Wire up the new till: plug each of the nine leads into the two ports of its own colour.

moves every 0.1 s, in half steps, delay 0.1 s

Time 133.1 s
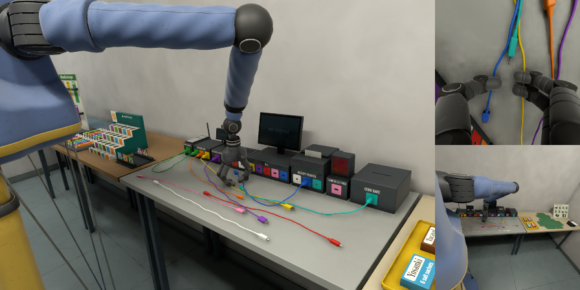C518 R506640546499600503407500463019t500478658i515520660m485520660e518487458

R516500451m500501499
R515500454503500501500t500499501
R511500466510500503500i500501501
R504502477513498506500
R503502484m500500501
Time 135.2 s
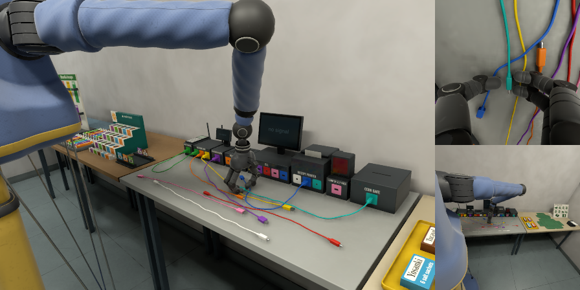C518 R512639531495600508414500449020t500478658i515520660m485521660e515487438

R500500489494490496500t500500501i500504503
R500500489494488496500
R500500489494492496500
hold
hold
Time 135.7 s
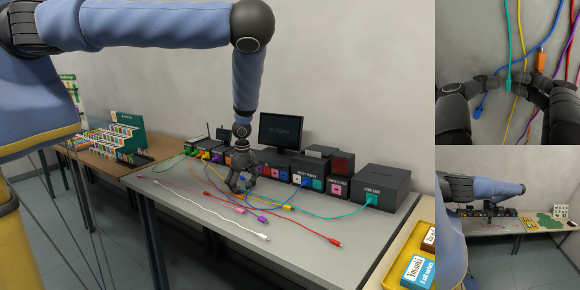C518 R513639530497600504417500444020t500478659i515521661m485520660e515486440

R498500494500498500500
Ri500503501
Rm500501500
hold
Rt500505500i500496500m500496500
Ri500495500
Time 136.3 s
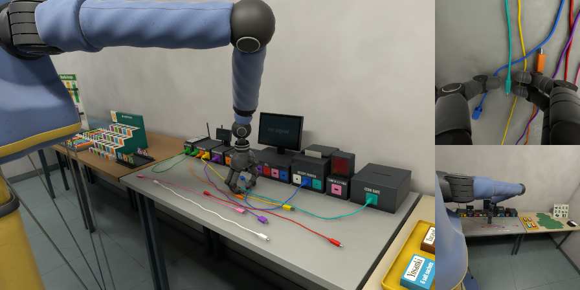C518 R513639529497600504418500443020t500478659i515521661m485520660e515486441

Rt500505500i500494500m500496501
Rt500504500i500494500m500495501
Rt500503500i500495500m500495500
Rt500503500i500494500m500495500
Rt500498500i500494500m500501500
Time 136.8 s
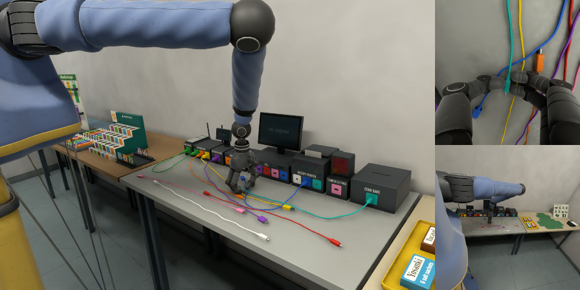C518 R513639529497600504418500443008t500484659i515514660m485514660e515486440

Rt500503498i500497498m500497498
Rt500511493i500491494m500490495
Rt500519489i500486491m500485492
Rt500520488i500484491m500483491
R499494498
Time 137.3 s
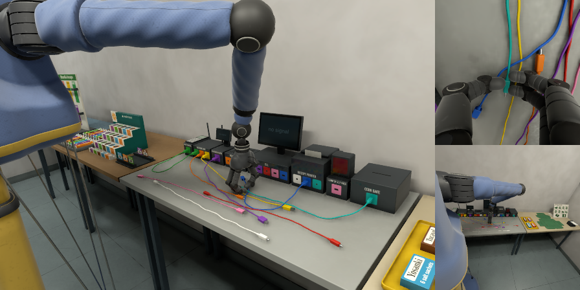C518 R513639529497600504418500443004t500485658i515511659m485512659e515486441

R499484496t500519487
R502470495m500482490
R509456490500504500500t500520487
R521448482500512500500
R532444471500522500500
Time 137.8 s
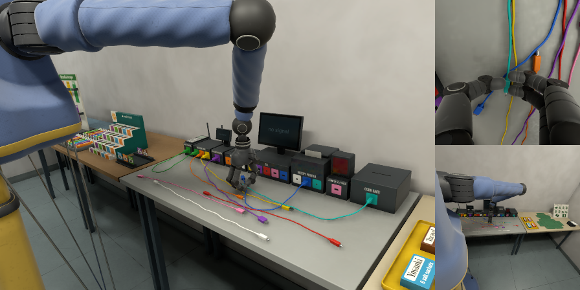C518 R514635528498600504417500444003t500486658i515510659m485512660e515484437

R545450455501536502500
R552460445503550501500
R559472435503558501500e478486429
R562484432502562499500
R566490435502562499500
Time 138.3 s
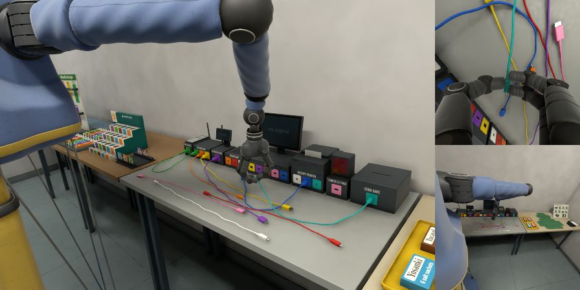C518 R526624516498600506403500476003t500486658i515510659m485512660e510480420

R569494438504562499500
R574498445504562499500
R579500454503564497500
R582504468503564497500
R583510478503560497500
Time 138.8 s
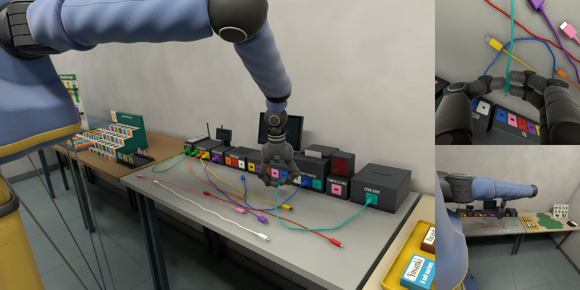C518 R546623501503600509405500532003t500486658i515510659m485512660e506480409

R581516494501552497500e516506539
R573522503501544497500e521508550
R561524509501528497500e522510554
R547524510501514497500e518512549
R531514510e515512539
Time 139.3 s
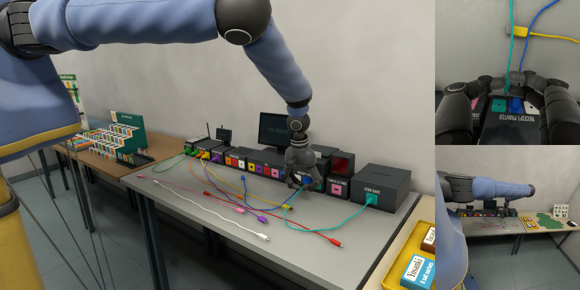C518 R566629499507599508428499569003t500486658i515510659m485512660e509482417

R517506506499502498500e508510527
R506500504
hold
R497498499
hold
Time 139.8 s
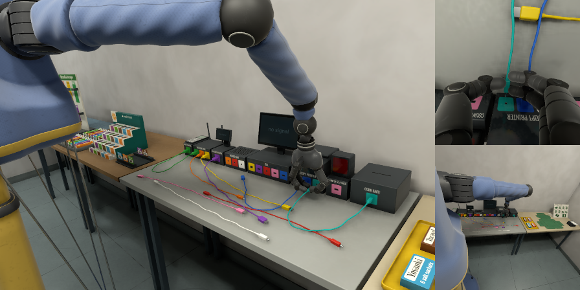C518 R571632501508599508429500571003t500486658i515510659m485512660e511483422

hold
R502496506503500503500
R508498510507498508500
R514498514510496509500
R516498515510496509500
R514496514
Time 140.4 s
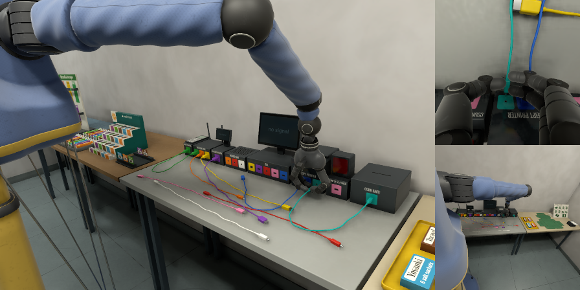C518 R573632503503599512429494570003t500486658i515510659m485512660e511484423

R509496514503500501500
R503496509
R501496504
hold
hold
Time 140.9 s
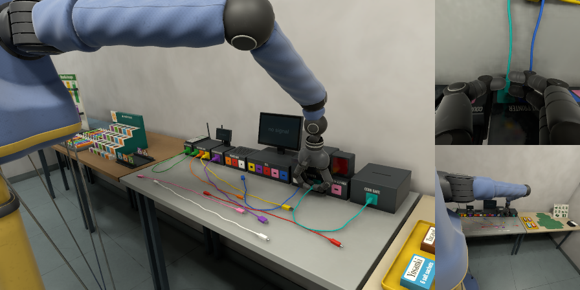C518 R576632506501599515428490569003t500486658i515510659m485512660e512485426

hold
R501496504
R505496507
R507496508
R507496508
R509496512
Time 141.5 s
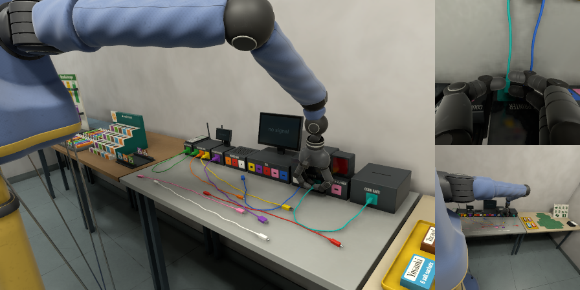C518 R577632507501599515428490569003t500486658i515510659m485512660e512485428

R511498513
R510498511
R508498510
R505498509
R504498505
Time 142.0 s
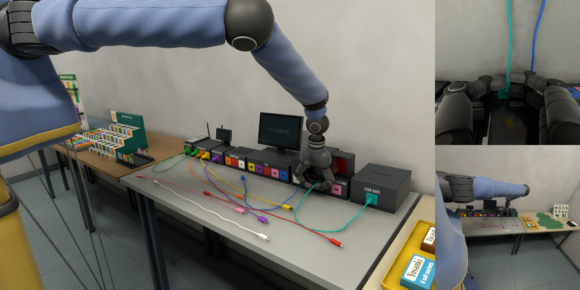C518 R578632507501599515428490569003t500486658i515510659m485513660e513485429

R501498502
R497498499
hold
hold
Ri500485491m500482490
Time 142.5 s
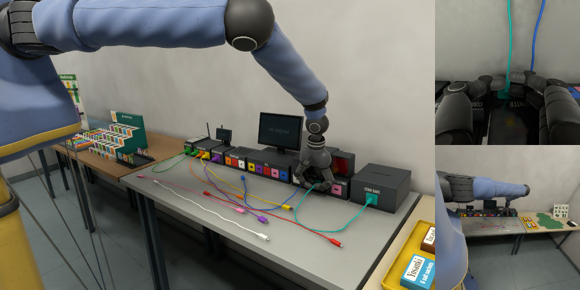C518 R578632507501599516428490569003t500486658i515510659m485512660e513485429

R496496501t500514491i500490494m500487493
Rt500503497i500501499m500498498
R498496501t500494500i500508500m500506499
Rt500493501i500509501m500507500
Rt500493500i500508501m500506500
Rt500497500i500503501m500505501
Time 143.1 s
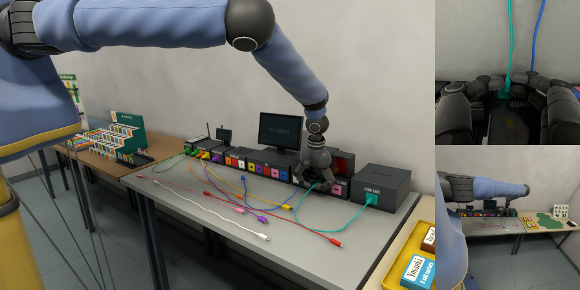C518 R578632507501599515428490569012t500482658i515516659m485516659e513485428

hold
R496494500t500501500m500503501
R493484498
R489472498
R468462499500496500500m500499500
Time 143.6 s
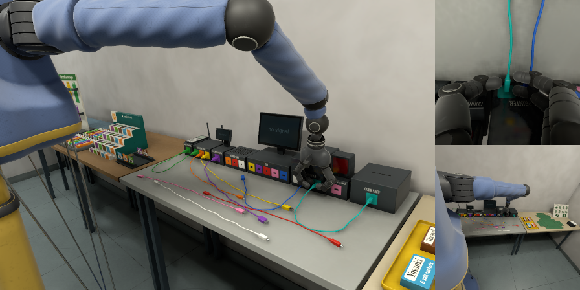C518 R578631507501599515428490569019t500479658i515519660m485521660e512485428

R444460506498488501500m500498500
R417466522497478499500e497482486
R396476541497468497500
R387484563497460497500
R388488578495458498500
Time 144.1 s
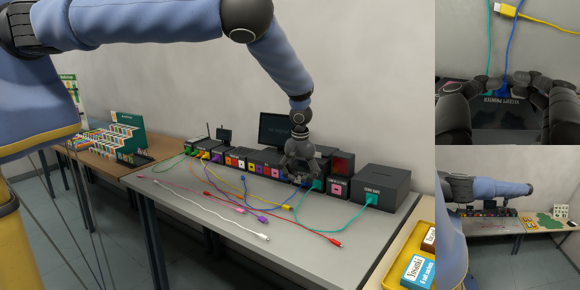C518 R562623512501599514419492558018t500479658i515519660m485520660e511480421

R395494590495456498500
R399496595497456497500e521504575
R402500598497456497500e522498582
R406502599498458494500
R410512591499460496500
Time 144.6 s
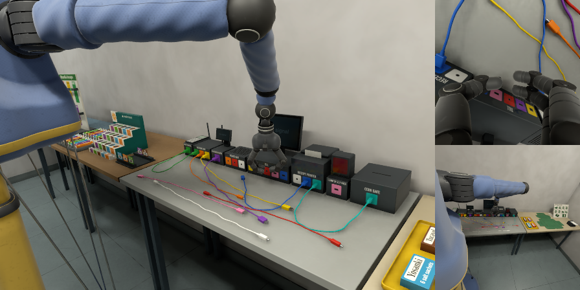C518 R535622535500599510403497523017t500479658i515519660m485519660e515480435

R418516584499466496500
R432526570499478498500
R449526559500488500500e506516574
R465522538
R477512524
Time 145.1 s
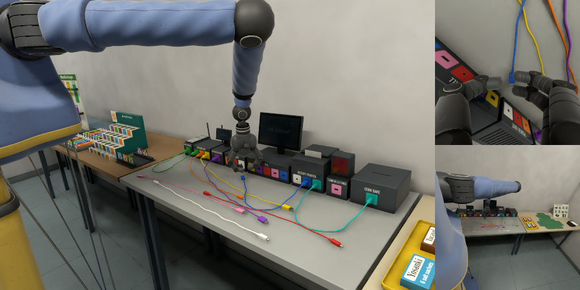C518 R517628555500600509400500498017t500479658i515519660m485519660e518484456

R488506509
hold
hold
hold
R497504497t500496500i500504500m500504500
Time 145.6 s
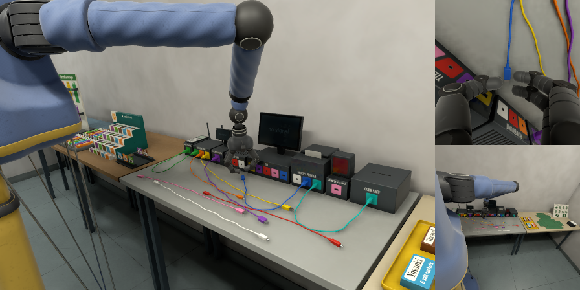C518 R514630558500600509400500497017t500479658i515519660m485519660e518485460

R498510494500498500500
R498522490
R500528489500496500500
R499530492
R498526494
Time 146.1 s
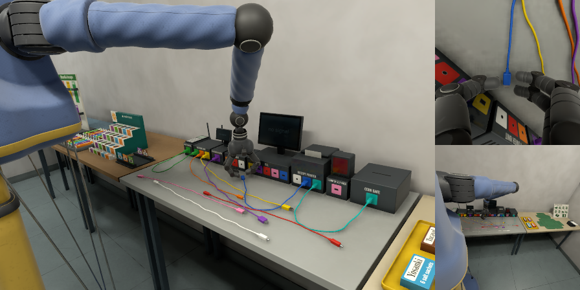C518 R514635557499600509400500496025t500476658i515523660m485523660e518487460

R497518497
R499508498
hold
Ri500501501
hold
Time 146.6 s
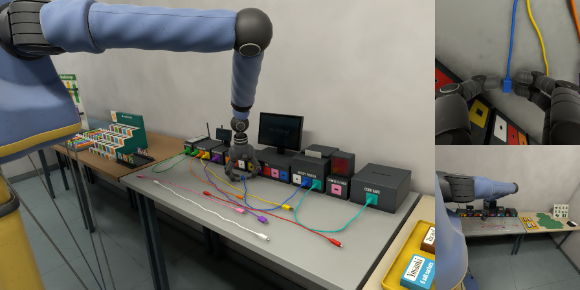C518 R514639556499600509400500495025t500475658i515523659m485523660e518489461

R497500499
Rt500505500i500497501m500496500
Ri500496501m500495500
Rt500504500i500496501m500495500
Rt500503500i500496501m500495500
Ri500496501m500495500
Rt500503500i500496501m500495500
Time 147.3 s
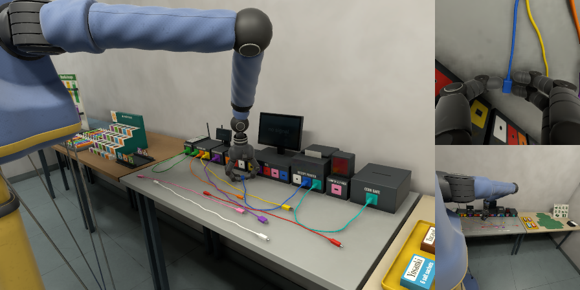C518 R514640556499600509400500495015t500480658i515518659m485518660e518489461

Rt500498500i500496501m500501500
Ri500496501m500501499
Ri500496501
Ri500496501
Ri500496501
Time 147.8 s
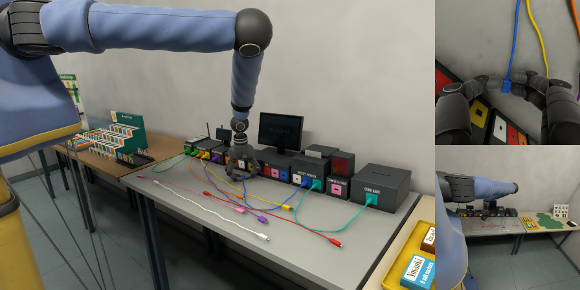C518 R514640556499600509400500495013t500479658i515512659m485517660e518489461

Rt500505499i500499500m500497499
Rt500513494i500493496m500491496
Rt500519489i500488492m500485492
Rt500520488i500485491m500483491
R497490499
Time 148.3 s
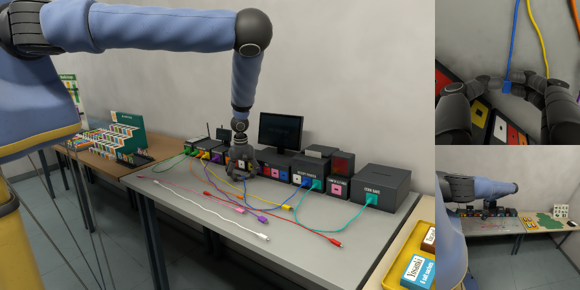C518 R514640556499600509400500495008t500482658i515510659m485516659e518489461

R499480498
R502466495499502498500i500485492
R505454485499504498500t500520488e501478478
R510444469500514500500e499472458
R517442449500526500500
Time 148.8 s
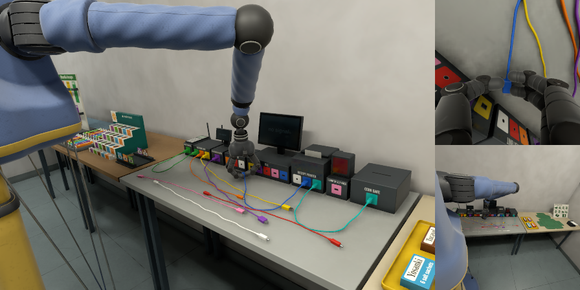C518 R515634555500600509400501497007t500483658i515510659m485516659e518487458

R526450426500540500500
R533464411500552500500
R546482404500562500500
R559494412500564500500e484496427
R571508438500560500500e491500463
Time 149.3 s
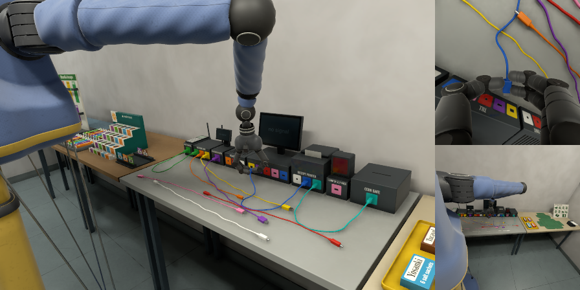C518 R523624536504600509406500534007t500483658i515510659m485516660e515482436

R577518465500554500500e499506496
R572524493500540500500
R558526506500524500500
R538518511499512498500
R521510509
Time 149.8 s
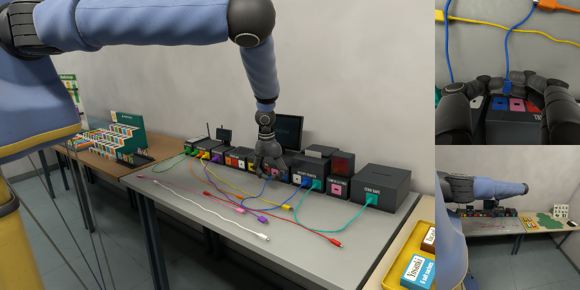C518 R542629528505600507428499569007t500483658i515510659m485516660e514483434

R508502504
R500498500
hold
R496496500500500500500
R498498501
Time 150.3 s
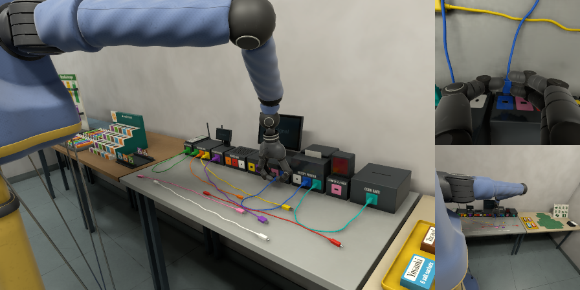C518 R545631529506600507429500571007t500483658i515510659m485516660e515484436

R507500506503500503500
R516502513505500507500
R518500515505500507500
R514498516503498503500
R511496513
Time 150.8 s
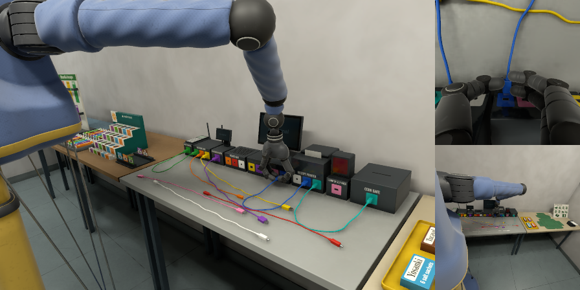C518 R548632531502600509430495571007t500483658i515510659m485516660e515485438

R509496512
R508496510
R508496510
R511496513
R512496515
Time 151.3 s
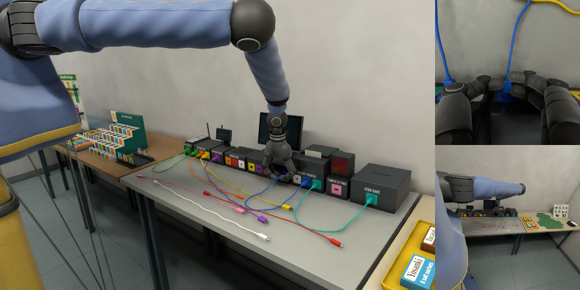C518 R550632533502600509429495570007t500483658i515510659m485516660e515486440

R512496515
R512494515
R505496509
R505496507
R501496504
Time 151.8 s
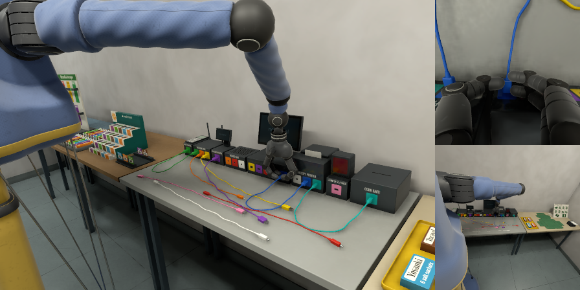C518 R551632534502600509429495570007t500483658i515510659m485516660e516486442

R498496501
R496496501
hold
hold
Rt500518489i500487493m500484492
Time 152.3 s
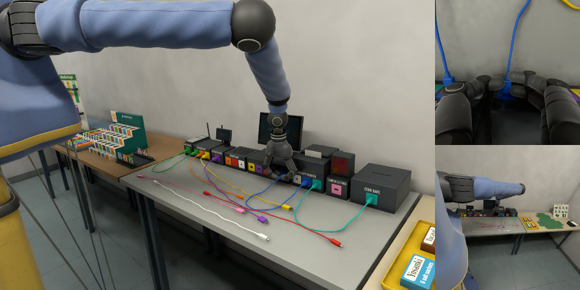C518 R551632534502600510429495570007t500483658i515510659m485516660e516486441

Rt500507494i500498497m500494496
R499494503t500495499i500511500m500505499
Rt500490501i500516501m500509500
Rt500489503i500516502m500510501
Rt500493501i500508501m500509501
R496496500t500498499m500507501
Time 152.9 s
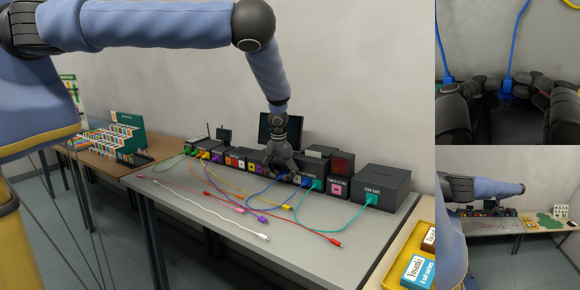C518 R552632534502600510429495570026t500475659i515524660m485523659e516486441

hold
hold
Rm500499500
R497492499m500497500
R495482498
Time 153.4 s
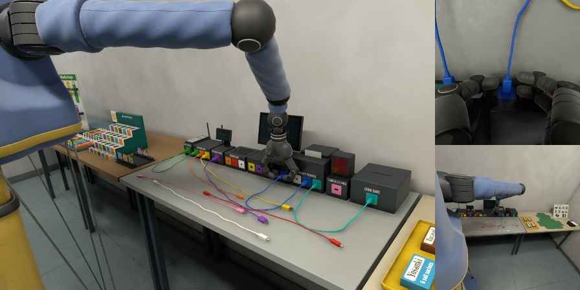C518 R551632534502600510429495570032t500472658i515526660m485528660e516486441

R488470492500508500500
R477462483500518500500m500499500e495486476
R465464475500532500500e494486466
R453472471499546498500
R447484466497556499500
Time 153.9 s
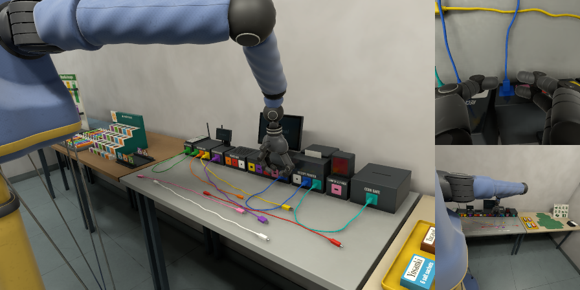C518 R546625530504599509442495581031t500472658i515526660m485526660e515482435

R448488470497562499500
R449494472497564499500
R448494474497564499500
R446494475497562499500e498500494
R446498475497562499500e499500498
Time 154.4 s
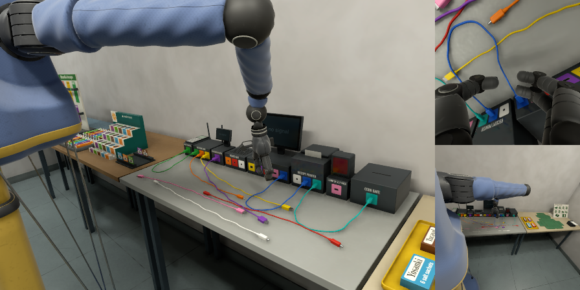C518 R534623523510599503494497600031t500472658i515526660m485526660e512483427

R447498479497564499500e501500504
R446502480497564499500
R444504482498564501500
R444510480496562501500
R444516480496556501500
